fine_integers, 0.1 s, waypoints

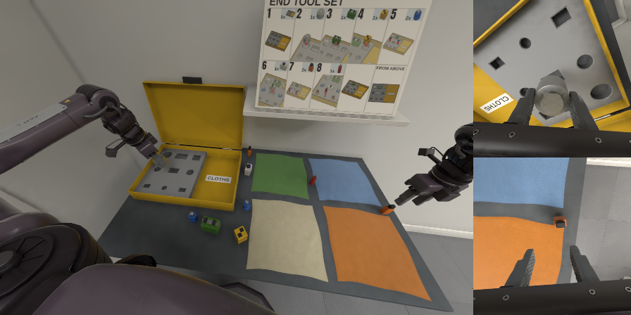R 589 -398 134, 0 0 -100, 38 -92 0, 50. L 431 499 142, 22 -10 -97, 40 92 0, 47. Base. Head 22 45. Camera 131 32 606, 65 26 -71, 37 -93 0
58925,-39791,13377,30796,6139,43,4991,43144,49926,14191,5925,28373,-786,4685,0,0,0,3824,7841

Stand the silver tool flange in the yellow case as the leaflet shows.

58903,-39790,13349,30819,6307,53,4991,43982,49773,14434,6237,28098,-794,3721,-1,-1,5,3836,7927
